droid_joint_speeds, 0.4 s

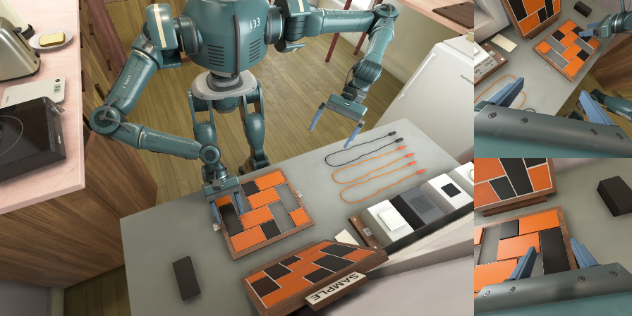R joints 65 39 -92 105 -159 61 77, 548 -124 46, 70 10 -70, 15 -99 0, 67. L joints 98 83 -102 126 -85 46 -11, 421 238 189, 40 -50 -77, -78 -62 0, 110. Torso joints 384. Base. Camera 807 -175 739, -55 15 -82, 25 97 1

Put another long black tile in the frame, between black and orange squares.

[0.16, 0.20, 0.05, -0.21, 0.35, -0.32, -0.36, 0.33, 0.00, 0.00, 0.00, 0.00, 0.00, 0.00, 0.00, 0.00, 0.000, 0.000, 0.000, 0.000]
